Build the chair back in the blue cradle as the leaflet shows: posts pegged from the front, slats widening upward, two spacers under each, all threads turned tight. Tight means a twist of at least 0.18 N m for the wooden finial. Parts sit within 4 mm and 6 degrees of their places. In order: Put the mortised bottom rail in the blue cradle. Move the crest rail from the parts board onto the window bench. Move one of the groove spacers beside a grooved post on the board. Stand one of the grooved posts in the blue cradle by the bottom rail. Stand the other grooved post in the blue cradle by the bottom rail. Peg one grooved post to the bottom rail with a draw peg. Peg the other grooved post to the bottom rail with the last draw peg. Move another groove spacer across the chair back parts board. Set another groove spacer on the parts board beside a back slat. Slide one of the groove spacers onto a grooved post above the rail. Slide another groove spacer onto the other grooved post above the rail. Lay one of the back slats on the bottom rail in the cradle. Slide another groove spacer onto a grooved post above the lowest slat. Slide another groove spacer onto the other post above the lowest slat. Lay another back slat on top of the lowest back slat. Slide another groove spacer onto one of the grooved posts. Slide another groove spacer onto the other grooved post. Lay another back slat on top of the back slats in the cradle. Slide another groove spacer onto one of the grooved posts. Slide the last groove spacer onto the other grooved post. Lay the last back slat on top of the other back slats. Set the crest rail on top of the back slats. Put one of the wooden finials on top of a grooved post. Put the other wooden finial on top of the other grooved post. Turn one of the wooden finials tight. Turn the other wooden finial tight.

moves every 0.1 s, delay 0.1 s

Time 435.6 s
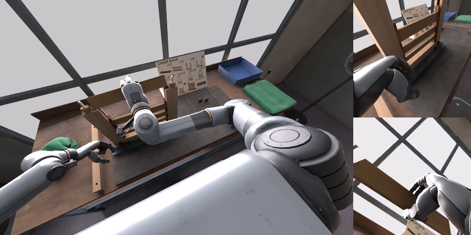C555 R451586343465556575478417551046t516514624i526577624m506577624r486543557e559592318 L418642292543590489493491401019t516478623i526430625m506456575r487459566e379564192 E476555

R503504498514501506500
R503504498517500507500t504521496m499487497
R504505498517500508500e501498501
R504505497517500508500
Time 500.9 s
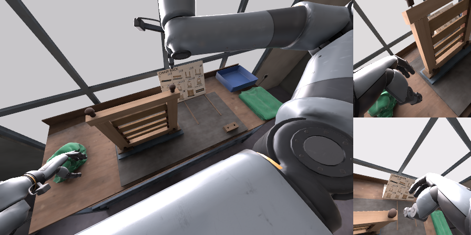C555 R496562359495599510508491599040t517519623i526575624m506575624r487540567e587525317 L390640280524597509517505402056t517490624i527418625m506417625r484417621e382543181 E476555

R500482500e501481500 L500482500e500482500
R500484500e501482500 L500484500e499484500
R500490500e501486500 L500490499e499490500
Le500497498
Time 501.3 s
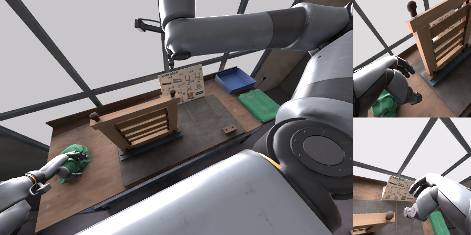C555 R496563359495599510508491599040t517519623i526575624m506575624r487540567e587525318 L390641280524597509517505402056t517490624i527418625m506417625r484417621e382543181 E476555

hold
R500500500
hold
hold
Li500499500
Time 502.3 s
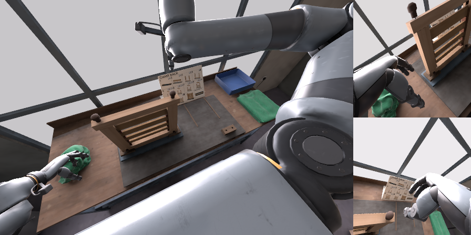C555 R496564359495599510508491599040t517519623i526575624m506575624r487540567e587525318 L390642280524597509517505402085t517504624i528402625m506403626r487450601e382544181 E476555

Lr500505479
Lr500501493
Lr500499495
hold
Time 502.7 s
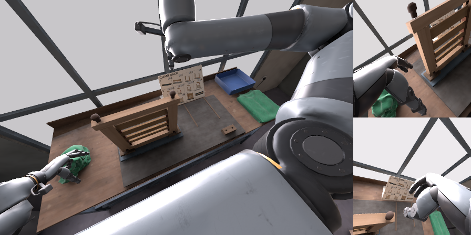C555 R496564359495599510508491599040t517519623i526575624m506575624r487540567e587525318 L390642280524597509517505402096t517513622i529394623m506393625r487461570e382544181 E476555

hold
hold
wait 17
R500509500499500500500t500498500i500502500m500502500 L500493508500501500500t500488502i499509501m500505500
R499520501498500499500 L500484517500502501500t500483502i499515501m500510500
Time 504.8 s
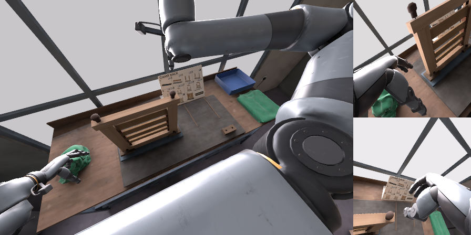C555 R496565359495599510508491599040t517519623i526575624m506575624r487540567e587525318 L390642280524597509517505402096t517513622i529394624m506393625r487460567e382544181 E476555

R498533503496501498500 L499473527500502502500t500483502i499514501m500511500
R498543504495501498500 L499465534500502503500t500488500i499512500m500512500e496484518
R498547504496501498500 L500460537499503503500t500489500i499512500m500512500
R498546503496501498500 L504459535499504503500t500488500i499512500m500512500
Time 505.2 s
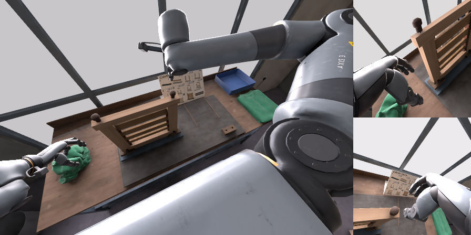C555 R495579360498600504508497600043t517517623i526577624m506577625r487540567e586529320 L390629292521597508514506401067t517494624i527412625m506407625r487460567e380537187 E476555

R499536501 L506456534499504504500t500493500i500505500m500512500
R500525500499500499500 L507456533499504504500i500504500m500506500
R499512499 L509455532499505504500t500498500m500505500
R500504499499500500500 L511455532499505505500t500499500m500501500
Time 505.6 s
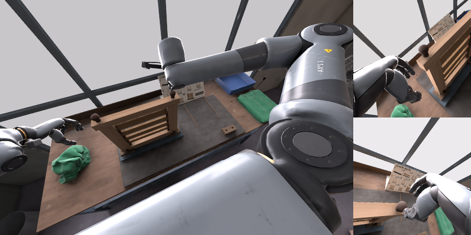C555 R494593360500600500509500600044t517517623i526577624m506577625r487540567e583535323 L392611307516599506508504400048t517485624i526421625m506419625r487460567e378538193 E476555

R500500500 L515456532499505506500t501490499i500506500m500506499r500500498
L521460530499506506500t500499500i500502500m500502500r500500499
L528470525499507507500t500492499i500505500m500506499r500500498
L531483520499508508500t500504500i500498500m500499500r500500501
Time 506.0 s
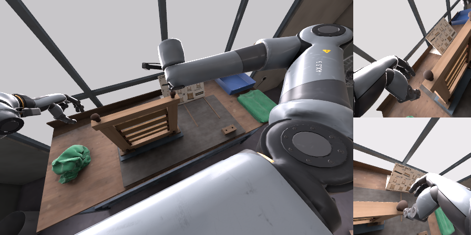C555 R494594360500600499509501600044t517517623i526577624m506577625r487540567e583536323 L400593320508600503499503400039t517480624i526425625m506423624r487460566e375547204 E476555

L528496512499507506500m500499500
L522504505499505504500t500505500
L512505501500502503500
Li500499500
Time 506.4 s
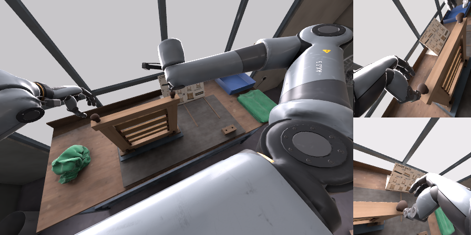C555 R494594360499600499509501600044t517517623i526577624m506577625r487540567e583536323 L410592324500600500490500401043t517483623i526424625m506423624r487460567e374554215 E476555

hold
hold
Le500495500
Le499483498
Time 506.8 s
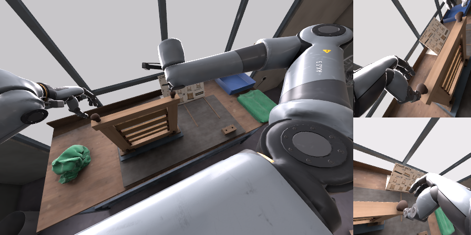C555 R494594360499600499509501600044t517517623i526577624m506577625r487540567e583536323 L410592324499600501490501401044t517483623i526423625m506423624r487460567e374554216 E476555

Re500500500 L501500500e499474498
Le500471498
Le501474499
L499500499e502478500
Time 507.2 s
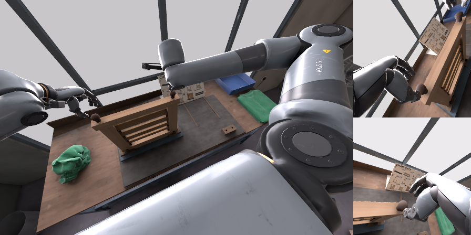C555 R494594360499600499509501600044t517517623i526577624m506577625r487540567e583536323 L410593324499600501490501401044t517483623i526423625m506423624r487460567e374545216 E476555

Le502479499
Le503479501
Le503480501
Le503483501
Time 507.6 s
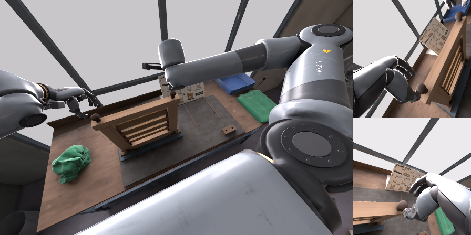C555 R494594360499600499509501600044t517517623i526577624m506577625r487540567e583536323 L410593324499600501490501401044t517483623i526423625m506423624r487460567e374536216 E476555

Le503483500
Le504483502
Le504484502
Le504486502
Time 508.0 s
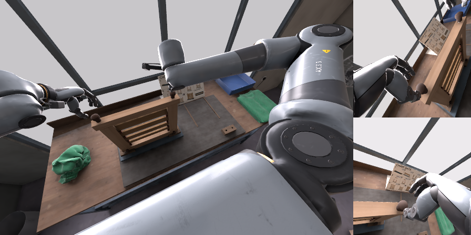C555 R494594360499600499509501600044t517517623i526577624m506577625r487540567e583536323 L410593324499600501490501401044t517483623i526423625m506423624r487460567e376529216 E476555

hold
hold
hold
R500503500t500501500m500499500 L499503500t500499500i500501500m500501500
R500508500t500502500 L499508500t500498500
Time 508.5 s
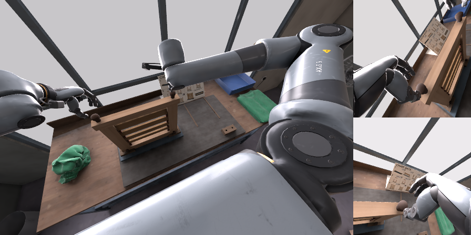C555 R494594360499600499509501600044t517517623i526577624m506577625r487540567e583536323 L410593324499600501490501401044t517483623i526423625m506423624r487460567e377525216 E476555

R500513500t500509499i500496500m500496499r500500499 L500513499t500491499i500505499m500504499r500500498
R500516499t500500501i500500501m500499500r500500501e497504502 L500516499t500499500i500501500m500501500r500501500
R500517499t500508499i500496500m500496499r500500499e497505502 L500518500t500492499i500505499m500504499r500500499
R500517499t500498500i500499500m500500501r500500501e497507502 L500518500t500502501i500500501m500500501r500500501
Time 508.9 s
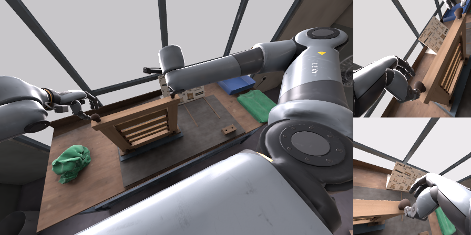C555 R494599360500600499509501600036t517522623i526575624m506575624r487540566e583538324 L410598324499600501490501401036t517478623i526426624m506426624r487460566e376527217 E476555

R500514500t500499500e499506501 L500514499500500499500
R500510500t500496501e498503501 L500509499t500504501
R500504500501500500500 L500505500
hold
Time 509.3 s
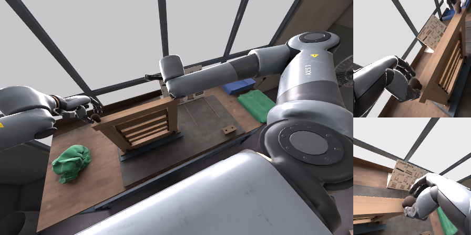C555 R494605360499600499509501600037t517520623i526574624m506574625r487540567e582540325 L410604324500600501490501401037t517480624i526426625m506426625r487460566e376529219 E476555

R500500499
hold
hold
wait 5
R500499499500498500500 L500500500500497500500
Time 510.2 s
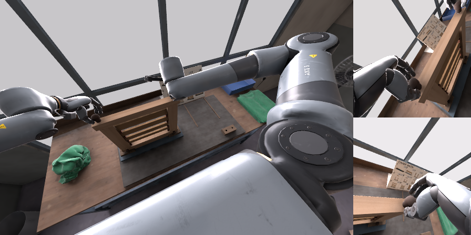C555 R494605360499600500509500600038t517519624i526574624m506575625r487540567e582540325 L410604324500600501490501401038t517480624i526426625m506426625r487460566e376529219 E476555

R500499499500490500500 L500500500500481500500
R500500500500479500500 L500500499500465500500
R501501500499464500500 L501499499500457500500e501504519
R501500499499453500500 L501499500500455501500
